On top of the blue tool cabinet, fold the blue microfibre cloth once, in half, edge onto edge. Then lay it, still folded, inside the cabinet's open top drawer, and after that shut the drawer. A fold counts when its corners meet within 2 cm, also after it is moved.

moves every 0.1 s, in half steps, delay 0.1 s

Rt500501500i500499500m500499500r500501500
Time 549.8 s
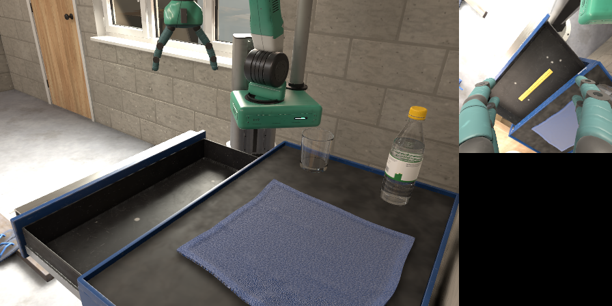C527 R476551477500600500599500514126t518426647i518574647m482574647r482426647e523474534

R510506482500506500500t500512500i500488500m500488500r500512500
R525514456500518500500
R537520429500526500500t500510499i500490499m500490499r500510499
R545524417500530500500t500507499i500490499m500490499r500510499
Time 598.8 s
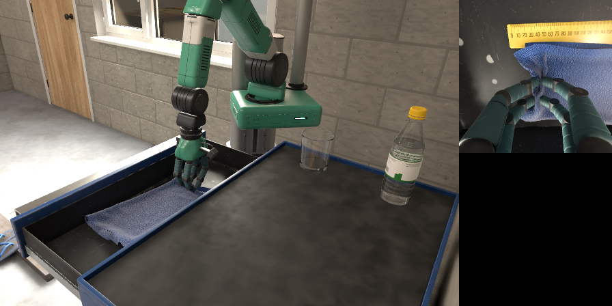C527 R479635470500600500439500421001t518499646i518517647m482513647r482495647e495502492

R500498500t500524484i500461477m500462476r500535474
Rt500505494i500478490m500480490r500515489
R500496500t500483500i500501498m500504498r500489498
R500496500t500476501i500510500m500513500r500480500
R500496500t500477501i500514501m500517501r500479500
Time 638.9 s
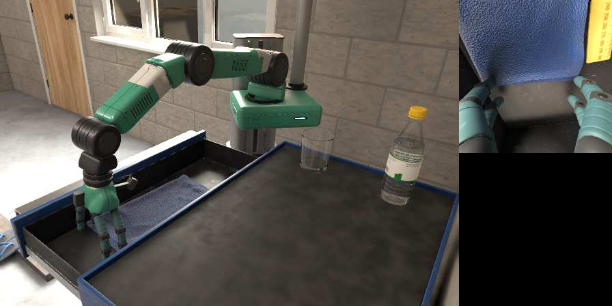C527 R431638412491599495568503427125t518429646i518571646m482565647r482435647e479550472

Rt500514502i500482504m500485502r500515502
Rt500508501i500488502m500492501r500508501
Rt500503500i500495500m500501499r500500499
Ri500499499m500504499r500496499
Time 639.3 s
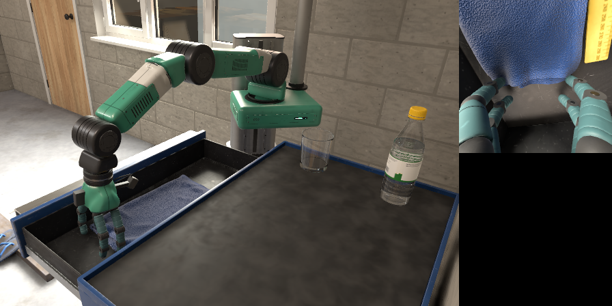C527 R431637412491599495568502427098t518443648i518557650m482549649r482451650e479549472

Rt500501499i500500498m500504498r500496498
Rt500502499
R500492500i500499499m500500499r500500499
R501468498t500503499
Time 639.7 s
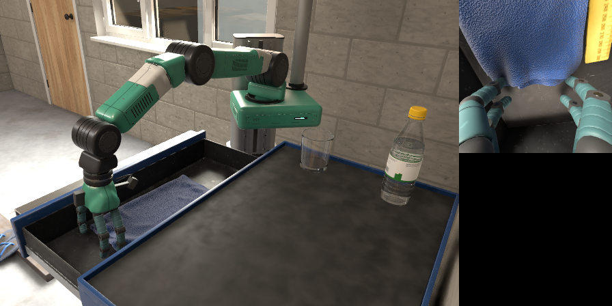C527 R431637412491599495568503427097t518444647i518557648m482552648r482448648e479550472

R503446497
R501430496m500500499r500500499
R503432497t500487500i500510499m500514499r500486499
R503438497
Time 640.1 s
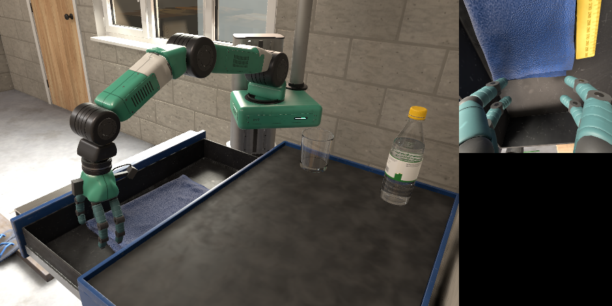C527 R432630412491599495568503427093t518447646i518556647m482552647r482448647e480544473

R501464498
R501486498
hold
R500500500
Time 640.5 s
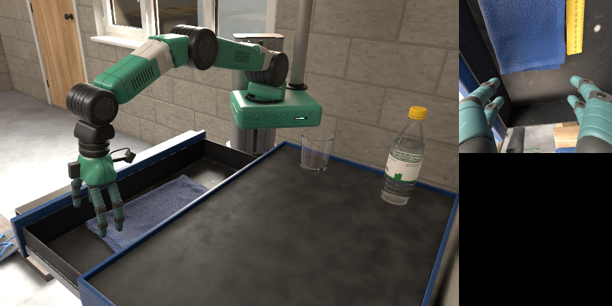C527 R432620411490599495568503427115t518434647i518566647m482565647r482435647e481541474

Rt500505500i500496500m500496500r500504500
R497506500t500515500i500488500m500488500r500512500
R498514499i500488500m500488500r500512500
R498522499t500508500i500488500m500488500r500512500
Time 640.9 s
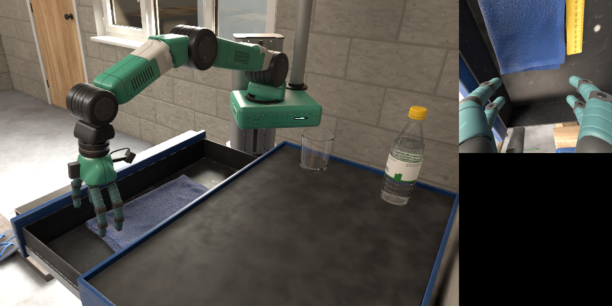C527 R432620411490599495568503427105t518440647i518561647m482561647r482439647e481541474

R498524499t500503500i500495500m500495500r500505500
R498526499t500502500i500495500m500495500r500505500
R497524497t500501500
R500524497t500505500i500482499m500482499r500518499
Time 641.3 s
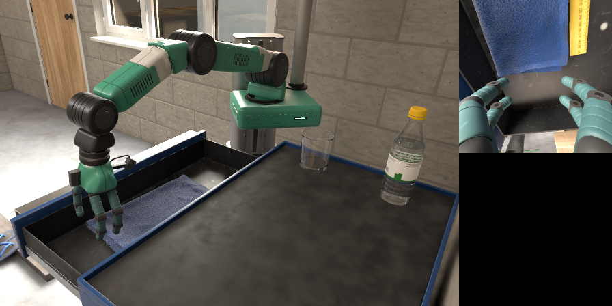C527 R431625411491599495568503427085t518449647i518551647m482550647r482450647e480544473

R500522497502500501500t500502500i500499500m500499500r500501500
R498522499
R500520500
R500520500i500503500
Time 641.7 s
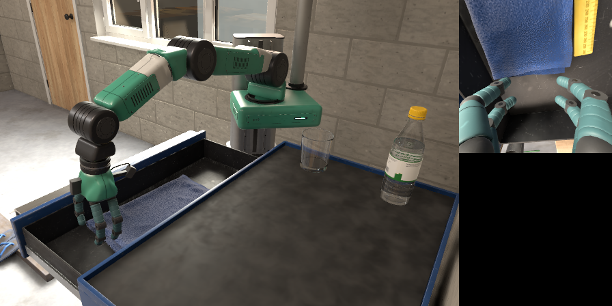C527 R431629410490599496568504427077t518452647i518545647m482545647r482455647e480547472

R500520500
R500520500
R500518500
R500518500
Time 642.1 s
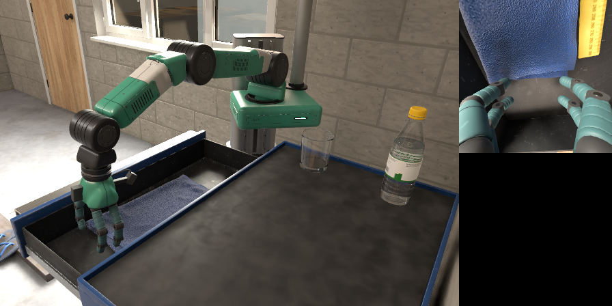C527 R431633410490599496568504427080t518452647i518548647m482548647r482452647e480549472

R500518500
R500516500
R500512500
hold
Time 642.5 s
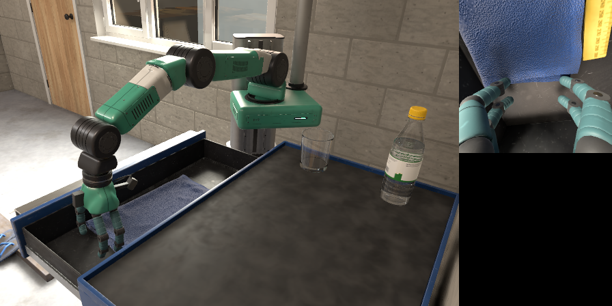C527 R431637410490599496568504427080t518452647i518548647m482548647r482452647e480552471

hold
Rt500494500
Rt500491501
hold
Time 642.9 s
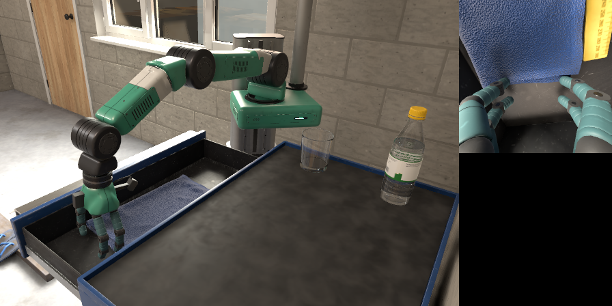C527 R431637410490599495568503427083t518449647i518548646m482548647r482452647e480552471

Rt500492500
Rt500491500
hold
Rt500492499
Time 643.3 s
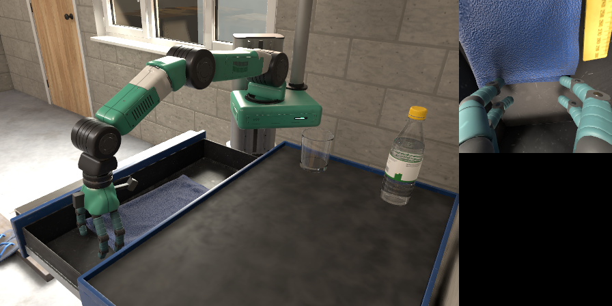C527 R431637410490599496568503427092t518439648i518547646m482548647r482452647e480552471

Rt500491499
Rt500492499
Rt500493499
hold
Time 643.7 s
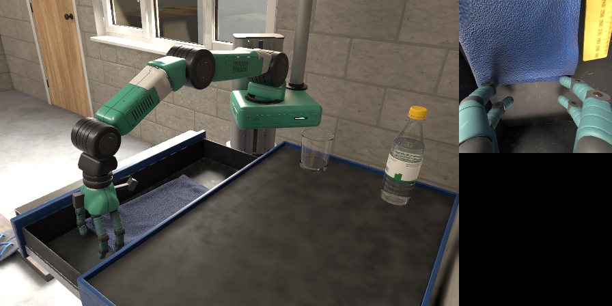C527 R431637410490599495568503427101t518430647i518547646m482548647r482452647e480552471

Rt500498499
hold
R500490500t500519500i500488500m500488500r500512500
R500466500t500521500
R502440501500508497500t500519500i500488500m500488500r500512500
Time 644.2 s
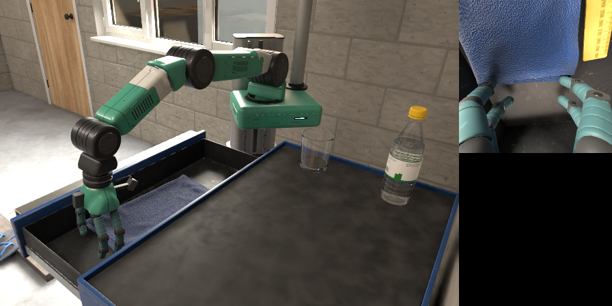C527 R431637410490599496568503427097t518432647i518546647m482546647r482454647e480551471

R506424508499520492500t500512500i500488500m500488500r500512500
R507424517499530489500t500510500i500489500m500489500r500511500
R509436526500534487500t500510500i500495500m500495500r500505500
R512452535500536484500t500510500i500496500m500496500r500504500
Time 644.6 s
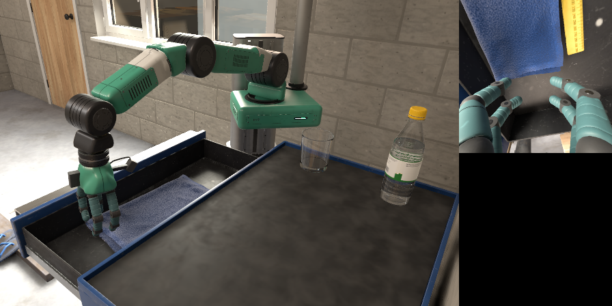C527 R432623412494600496559500419059t518455647i518530647m482530647r482470647e480544474

R516468540500536484500t500512500
R516474543500538484500t500512500
R515478544500538484500t500505499i500491498m500491498r500509498
R515478544500538484500t500515495i500475491m500475491r500525491
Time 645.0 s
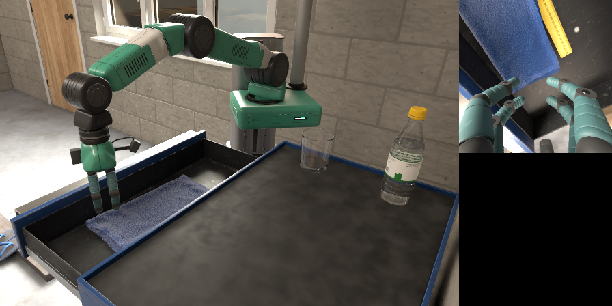C527 R436615419504600496536495407041t518469647i518526647m482527647r482474647e479533479

R515480544500536484500t500504499i500496499m500496499r500504499
R515480544500536484500t500500501i500509502m500509502r500491502
R515480544500536484500
R515478544500538484500i500509502
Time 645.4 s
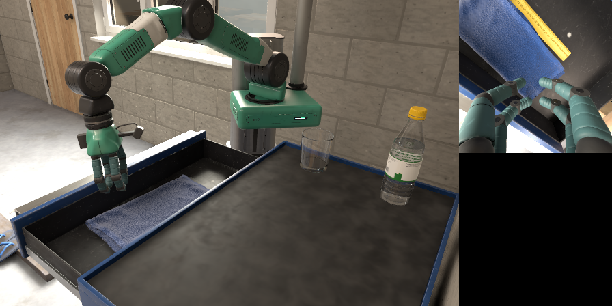C527 R438612427512599494513493401020t518477645i518514643m482514643r482486643e478523485

R516478546500538484500m500503501
R516478546500538484500
R516480546500536484500
R515480544500536484500
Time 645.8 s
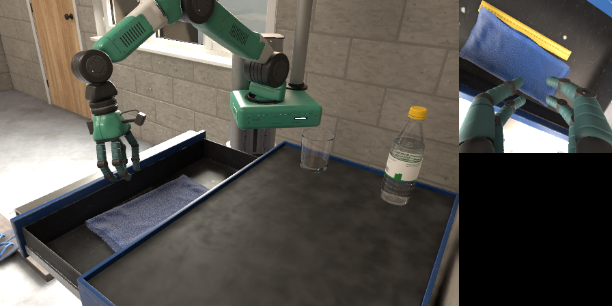C527 R442607437521597489482493402036t518474646i518526646m482526647r482474646e478515493

R515480544500536484500
R515478544500536484500
R516480546500536484500
R514482541500534487500
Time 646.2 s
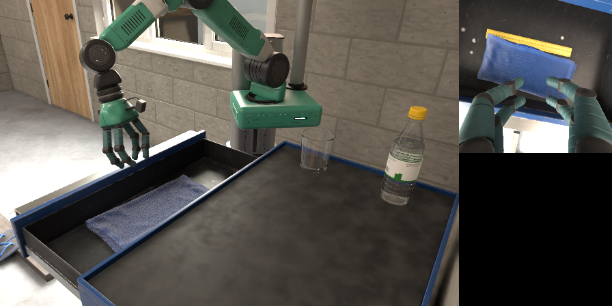C527 R446602446528594482457496410036t518474646i518526646m482526647r482474646e479507501

R511486533501526490500
R507490519501516493500
R503496508
hold
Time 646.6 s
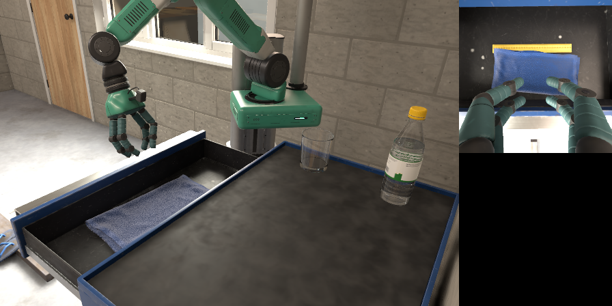C527 R448599453531592477440500420036t518474646i518526646m482526647r482474646e480502507

R500500500500500500500
hold
R496502505498500499500
R476506524497500495500
R453514549492500491500
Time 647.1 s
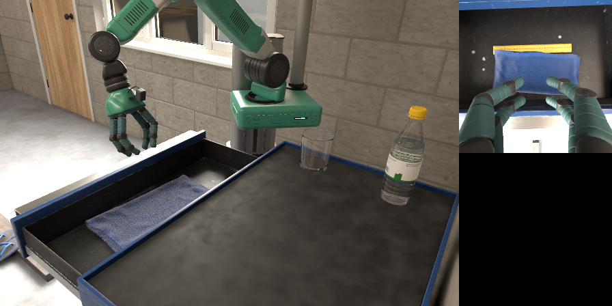C527 R448599453531592476439500420036t518474646i518526646m482526647r482474646e480502507

R433520569489500485500
R423522577487500484500
R421522582487500484500
R421524582486500483500
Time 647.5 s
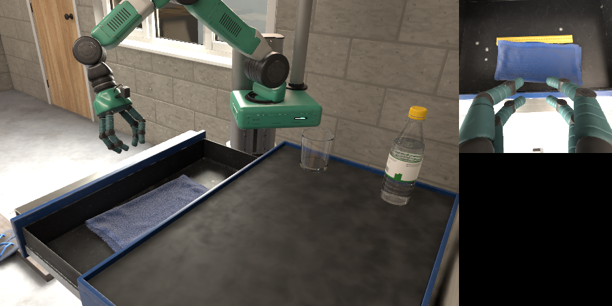C527 R437602466539587470439500421036t518474646i518526646m482526647r482474646e469508514

R427534575487500484500
R439548561491500487500
R459568538495500490500
R477582520495500493500
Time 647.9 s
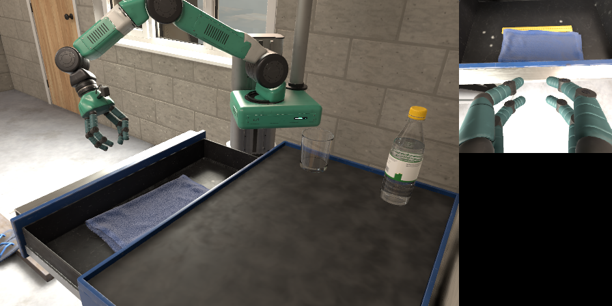C527 R422609481548579463439500421036t518474646i518526646m482526647r482474646e455522524

R500572500
R516552487498500499500
R531526476
R536512473
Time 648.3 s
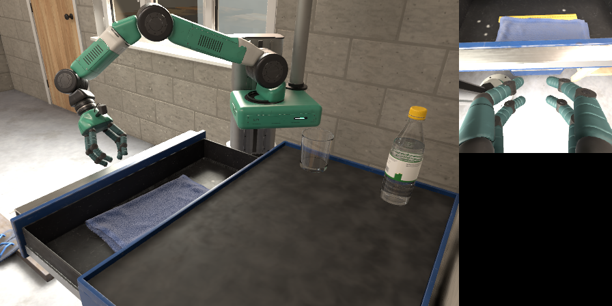C527 R421623482551576461439500420036t518474646i518526646m482526647r482474646e449532524

R538502472
R536500473
R547500464
R559500456
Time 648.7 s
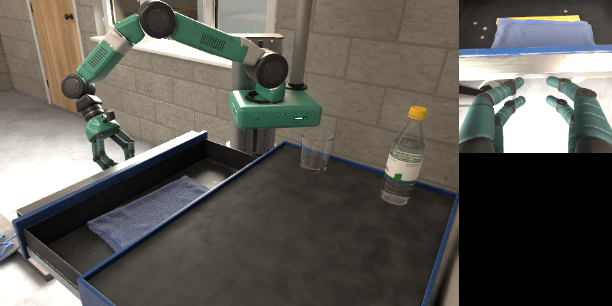C527 R428624477551577461439500421036t518474646i518526646m482526647r482474646e452529521

R574500445
R583500437i500501501
R590500432t501501501
R590500432
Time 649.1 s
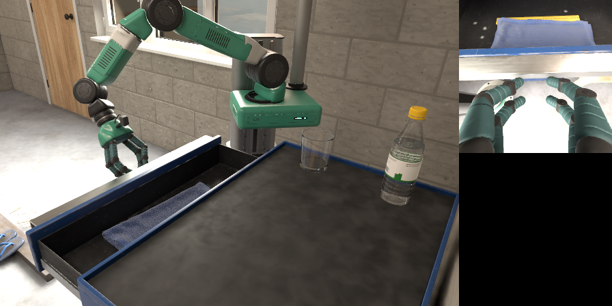C527 R441624467551577461439500421036t518473646i518525646m482526647r482474646e458523514

R590500432
R589500431
R590500432
R590500432
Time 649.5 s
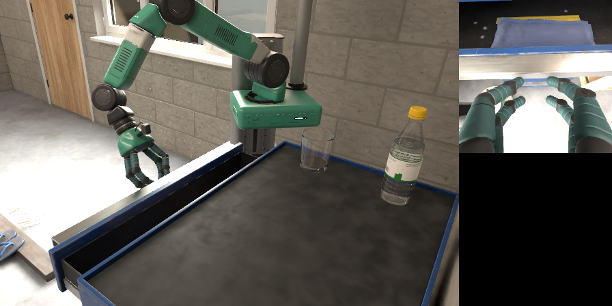C527 R458624454551577461440500420036t519474647i518526647m482526647r482474646e466518504

R586500434
R579500439
R562500453t500501499
R544498467
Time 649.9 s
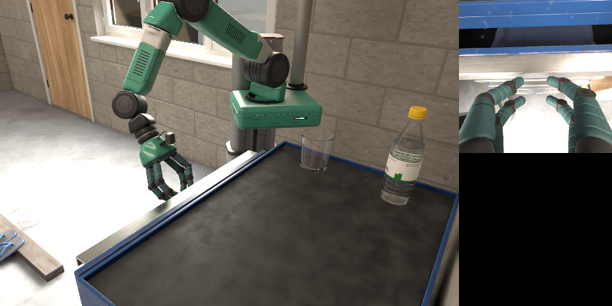C527 R475624441551577461440500420036t519474647i518526647m482526647r482474646e476515495

R532498475
R530500478
R531500476
R525500480
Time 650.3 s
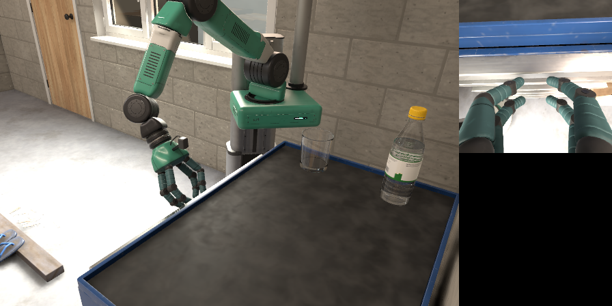C527 R483624435551577461439500421035t519475646i518526647m482526647r482474646e481514491

R515500489
R512500492t500499500
hold
hold
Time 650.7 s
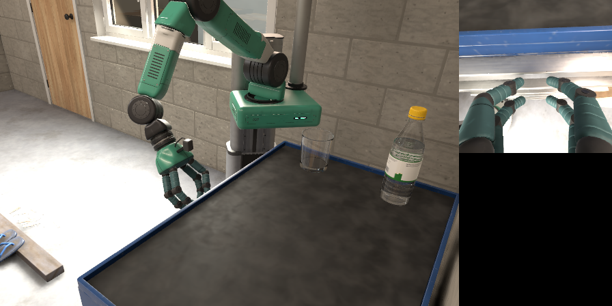C527 R485624433551577461439500421035t518474646i518526646m482526647r482474646e482514489

R492492506t501500501
R473484522
R453470539500500503500
R445456548503500505500
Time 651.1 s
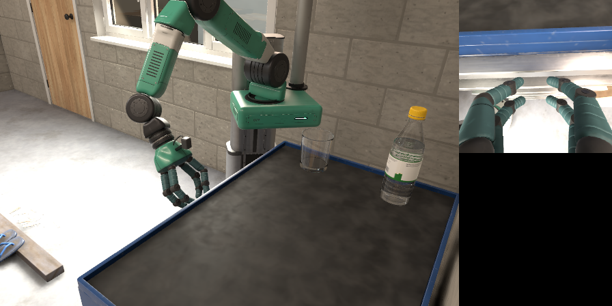C527 R483623435551577461439500421036t519474647i518526647m482526647r482474646e481513491

R450444549506500508500
R459442544506498508500
R466450537505500507500
R474464527506500505500
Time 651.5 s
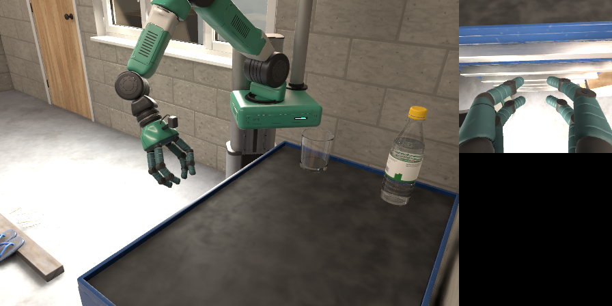C527 R473613444548580463439500421036t519474647i518527647m482526647r482474646e481506500

R487480515
hold
hold
hold
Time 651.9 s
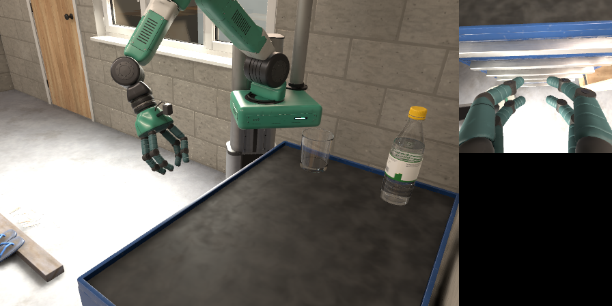C527 R470608448546582465439500421036t519474647i518527647m482526647r482474646e482502504

hold
hold
hold
hold
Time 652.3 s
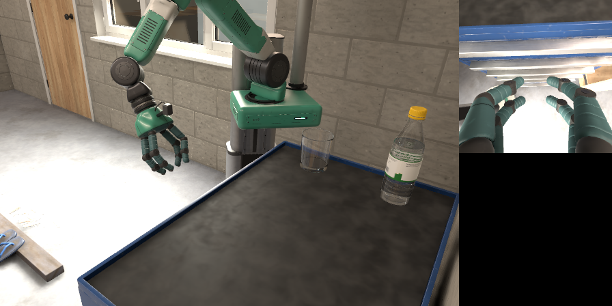C527 R470608448546582465439500421036t519474647i518527647m482526647r482474646e482502504

hold
hold
hold
hold
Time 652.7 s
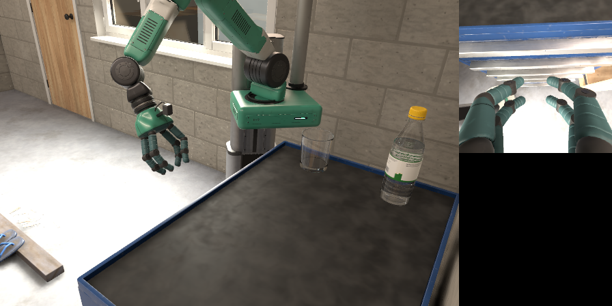C527 R470608448546582465439500421036t519474647i518527647m482526647r482474646e482502504

done
